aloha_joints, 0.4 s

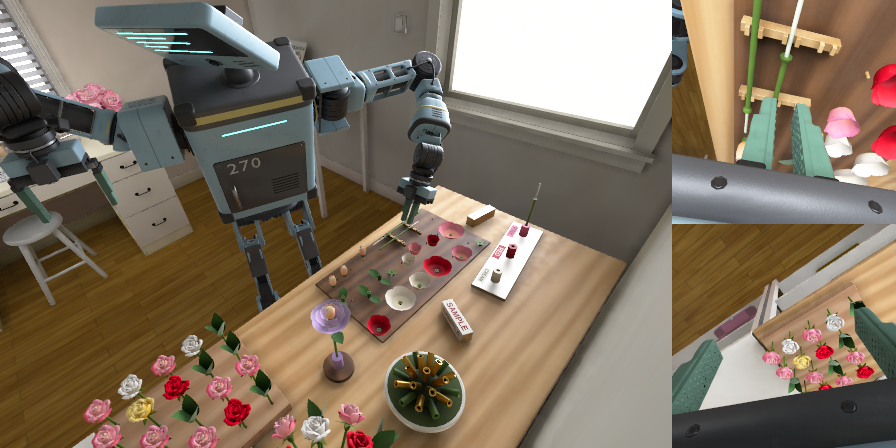R joints 25 122 17 119 129 -93 33, 320 -383 432, 0 0 -100, 0 100 0, 110. L joints 86 101 -103 129 90 -43 -51, 270 391 76, 14 -37 -92, 94 34 1, 14. Torso joints 465. Base. Camera 1011 -84 780, -74 23 -63, 37 93 -9
[1.505, 1.765, -1.806, 2.244, 1.568, -0.745, -0.889, 0.13, 0.439, 2.123, 0.288, 2.084, 2.245, -1.615, 0.580, 1.00, 0.465, 0.000, 0.000, 0.000]

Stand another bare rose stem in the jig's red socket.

[1.480, 1.754, -1.876, 2.187, 1.740, -0.609, -1.092, 0.13, 0.440, 2.123, 0.287, 2.084, 2.245, -1.615, 0.580, 1.00, 0.465, 0.000, 0.000, 0.000]
